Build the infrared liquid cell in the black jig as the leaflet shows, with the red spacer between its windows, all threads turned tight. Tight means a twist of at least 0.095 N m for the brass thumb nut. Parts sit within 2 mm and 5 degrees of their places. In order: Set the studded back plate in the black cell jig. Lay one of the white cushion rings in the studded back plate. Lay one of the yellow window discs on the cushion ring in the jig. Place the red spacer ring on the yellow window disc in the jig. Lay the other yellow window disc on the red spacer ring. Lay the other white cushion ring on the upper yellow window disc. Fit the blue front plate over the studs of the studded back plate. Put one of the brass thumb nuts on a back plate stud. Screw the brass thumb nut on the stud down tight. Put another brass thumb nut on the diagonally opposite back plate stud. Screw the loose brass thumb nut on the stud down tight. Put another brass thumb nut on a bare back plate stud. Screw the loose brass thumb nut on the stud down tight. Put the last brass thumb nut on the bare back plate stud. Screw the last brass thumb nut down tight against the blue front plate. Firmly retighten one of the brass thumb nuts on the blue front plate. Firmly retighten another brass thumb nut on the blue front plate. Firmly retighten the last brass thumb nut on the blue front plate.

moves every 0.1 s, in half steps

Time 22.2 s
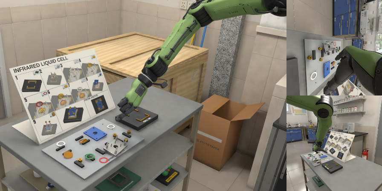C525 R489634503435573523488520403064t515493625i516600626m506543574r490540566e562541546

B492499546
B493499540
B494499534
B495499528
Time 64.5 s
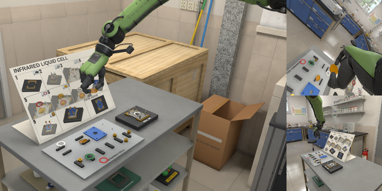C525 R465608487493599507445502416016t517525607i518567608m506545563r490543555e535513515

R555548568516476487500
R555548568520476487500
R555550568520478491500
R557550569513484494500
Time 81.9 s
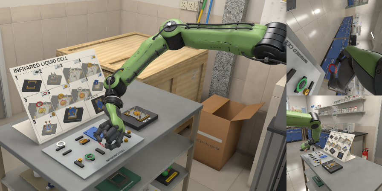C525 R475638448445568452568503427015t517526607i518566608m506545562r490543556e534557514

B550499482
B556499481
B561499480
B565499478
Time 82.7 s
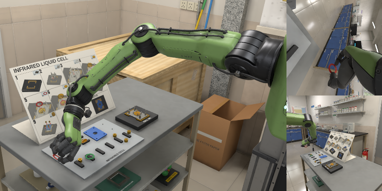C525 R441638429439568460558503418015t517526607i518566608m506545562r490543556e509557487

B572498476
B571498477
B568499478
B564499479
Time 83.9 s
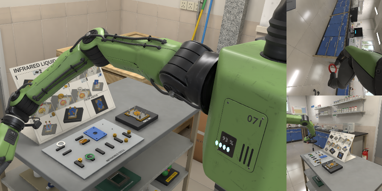C525 R400638411434568469546503411015t517526607i518566608m506545562r490543556e474557458

B503500494
B500500485
B499500471
R502500502 B499500457
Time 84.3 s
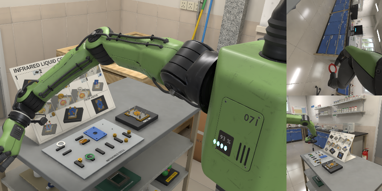C525 R403638420432568472540503409015t517526607i518566608m506545562r490543556e477557461

R501500504 B500500446
R501500504t499501499 B500500437
B500500430
B500500425
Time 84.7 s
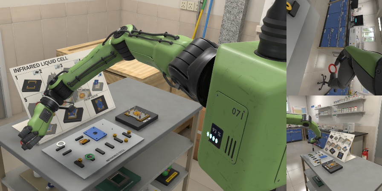C525 R415638451428568486523503403015t517525607i518565608m506545562r490543556e494557476

R502500500 B500500423
B500500424
B500500428
B500500434
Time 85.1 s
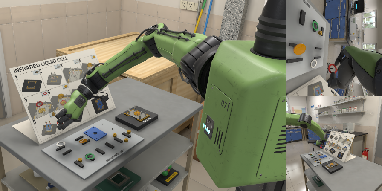C525 R436638483427568502501503400015t517525608i518565607m506545562r490543556e519557490

B500500443
B500500454
R498498498 B500500467
B500500481
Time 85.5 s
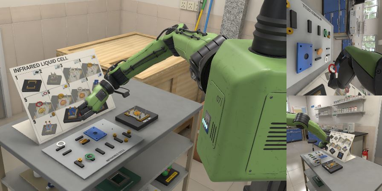C525 R451638499427568511488503401015t517525608i518565607m506545562r490543556e537557496

R497500495
R497500495
hold
hold
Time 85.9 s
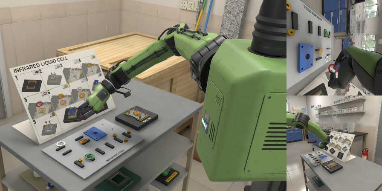C525 R451638499428568511488503401015t517525608i518565607m506545562r490543556e538557497

hold
R518496515496498489500
R536492528491494478500
R550490539489494470500
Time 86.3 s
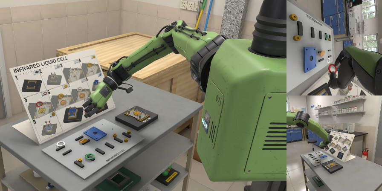C525 R456638503435575506491500400015t517525608i518565607m506545562r490543556e536555497

R559490546488498465500
R566488552488502465500
R570486552488508465500
R572488555488514465500
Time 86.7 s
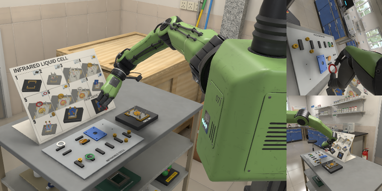C525 R471636513455589500487494401015t517525608i518565607m506545562r490543556e532552496

R572488555489518468500
R574488555491520468500
R574488555493522470500
R572488555496526473500
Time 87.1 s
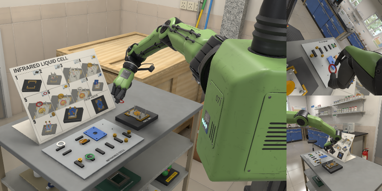C525 R487633525475597500470492405015t517525608i518565607m506545562r490543556e533553496

R572488553496528475500
R565490547497528481500t499503498
R558492542500526486500
R543494532502520488500
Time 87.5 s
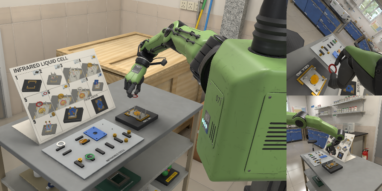C525 R501632535488599502451496413015t517525608i518565607m506545562r490543556e537555497

R531494523502514490500
R516496511
hold
R500500500
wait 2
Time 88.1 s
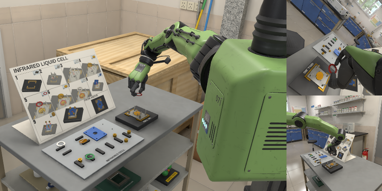C525 R504631537491600503447498415015t517525608i518565607m506545562r490543556e538556497

R500510500e500510500
R500526500e500524500
R500540500e500538500
R498550500e502544500
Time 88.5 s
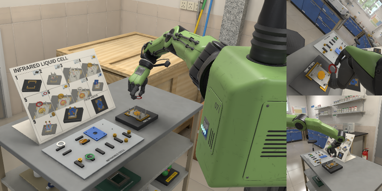C525 R504636537491600503448498415015t517525608i518565607m506545562r490543556e538561497

R500558500e502546500
R500552500e502546500
R500546502e500546500
R500538502e498544500
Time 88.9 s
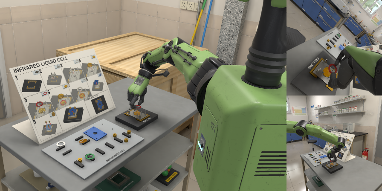C525 R504647537491600504447499415015t517525608i518565607m506545562r490543556e538571497

R500526502e498536500
hold
hold
hold
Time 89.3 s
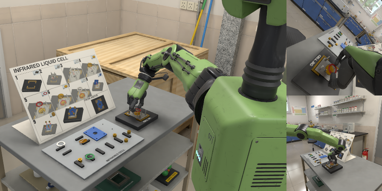C525 R504650538491600503448498415015t517525608i518565607m506545562r490543556e538575497

hold
hold
R498506498
R499508496
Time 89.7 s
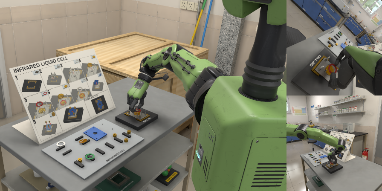C525 R504651537491600503448498415015t517525608i518565607m506545562r490543556e538575497

R501510496502500500500
R500512500
R500512500502500500500
R500508500502500500500
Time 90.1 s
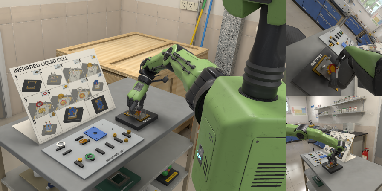C525 R504653537491599505447499415015t517525608i518565607m506545562r490543556e538576497

R500506500
hold
hold
hold
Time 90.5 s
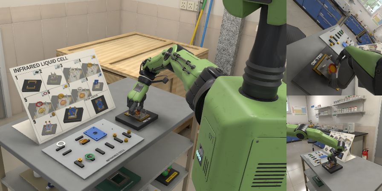C525 R504654537491599505447500415015t517525607i518566607m506545562r490543556e538576497

Rt500502499i500496499
Rt500501500i500499500
Rt500499500i500501500
Rt500497500i500502500
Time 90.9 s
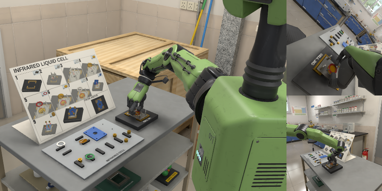C525 R504654537491599505447500415015t517525607i517566608m506545562r490543556e538576497

Rt500496501i500504500
Rt500496501
Rt500499500i500503500m500499502r500499502
Rt500501499m500498507r500499505
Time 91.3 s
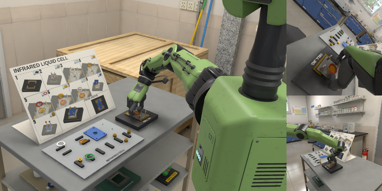C525 R504654537491599505447500415021t516521608i517570608m506545563r490543556e538576497

Ri499501500m500499508r500498508
Rt500501499m500499507r500498506
Rm500500505r500499505
Rm500500504
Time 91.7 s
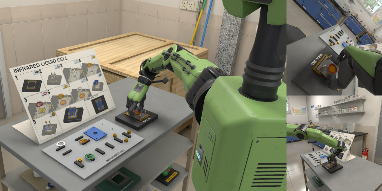C525 R504654537491599505447500415019t517523607i517570608m506543571r490540564e538576497

Rr500500502
R500496500
R500476500494500499500
R497454495489500496500
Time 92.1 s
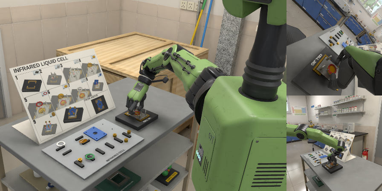C525 R504652537491600504447499415019t517523607i517570608m506543574r490540566e538576497

R477448478484500489500
R457456456479504482500
R441474441475510480500
R436490432475518482500
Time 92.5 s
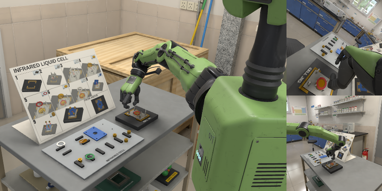C525 R496643529502599489444492417019t517523607i517570608m506543574r490540566e532572496

R435502430474524484500
R433506430476526486500
R431508428480526486500
R429508427482528485500
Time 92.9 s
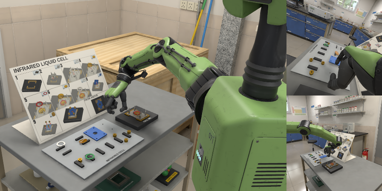C525 R483644513510595471429487431019t517523607i517570608m506543574r490540566e529569495

R429508425485530483500
R429508425487530482500
R429508425493528481500
R431508428500526478500
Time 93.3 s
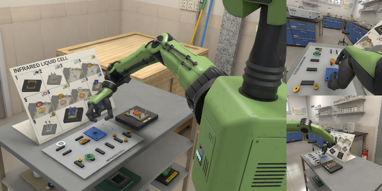C525 R468646497517590460415492448019t517523607i517570608m506543574r490540566e525565495

R438508437508520477500
R447506444512514478500
R459504457511510484500
R471504469508508489500
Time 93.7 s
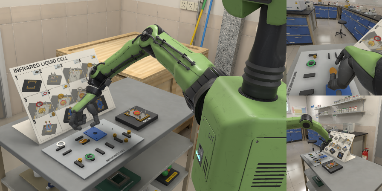C525 R457647485527589463410510457019t517523607i517571608m506543574r490540566e515558491

R486502486
hold
R500500500500502500500
hold
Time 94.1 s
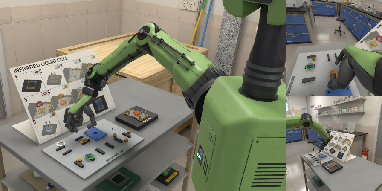C525 R455647483528589464409512460019t517523607i517570608m506543574r490540566e514557490

hold
R500516500506500503500t500498500i500502500
R500534498511502506500
R502540498513504504500i500502500
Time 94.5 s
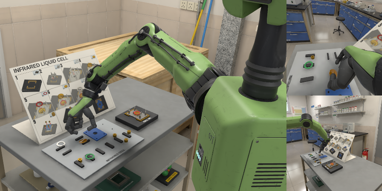C525 R455651483526591467409512461021t517522607i517572608m506543574r490540566e514558490

R500536500513504504500
R500530500513502504500
R500526498511502504500
R500520498510502502500
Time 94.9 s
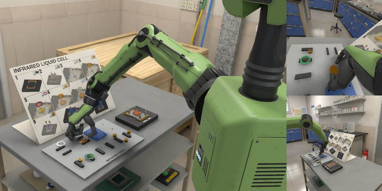C525 R455657484523594475408513464022t517521607i517573608m506543574r490540566e513559490

R500516498508502501500
hold
hold
hold
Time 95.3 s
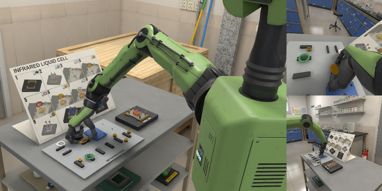C525 R455660484522595478407514465022t517521606i517573608m506543574r490540566e513559490

hold
Rt500504500i500496500
Rt500505500i500495500
Ri500495500
Ri500495500
Rt500502500i500495500
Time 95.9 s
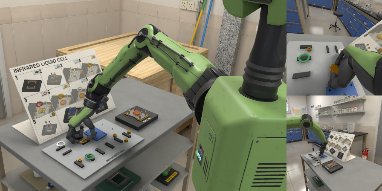C525 R455659484522595478407514465016t517525606i517567608m506543574r490540566e513559490

Rt500498500i500499499
Rt500501499i501497498m500500498r500500498
Rm500500497r500500497
Rt500504499i500497499m500500497
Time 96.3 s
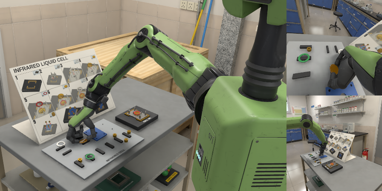C525 R455660484522595478407514465015t517525606i518567607m506543572r490540563e513559490

Rt500502500i500498500m500500497r500500497
Rm500500497
Rr500501498
R500500500i501497499m500500498
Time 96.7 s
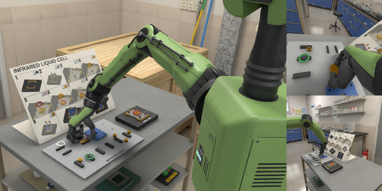C525 R455659484522595478407514465015t517525607i517567608m506543569r490541561e513559490

R500490500496500499500t500502499i501496499r500501498
R500480500490498498500m500501498
R500470500488498498500t500501499i500497499
R500470500488498498500
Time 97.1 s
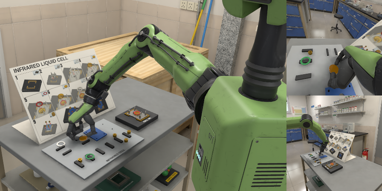C525 R455655483524593472408512463015t517525607i517567608m506544567r490541559e514558490

R500480500492498499500m500500501r500500501
hold
R500498500
hold
R504498503
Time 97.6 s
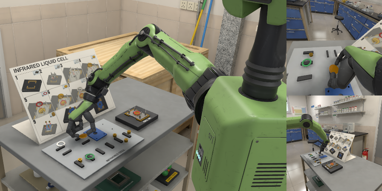C525 R455653484524592470408512462015t517525607i517567608m506544568r490541560e514558490

R516496515495496505500
R533494532492490511500
R550490551489484518500
R560486563488480522500
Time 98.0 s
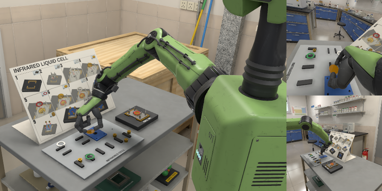C525 R463652492518592466411500454015t517525607i517567608m506544568r490541560e521562493

R568486568492474521500
R570484569499470518500
R568484568505470517500t500502499i501496499r500500499
R566484566510468516500m500500499
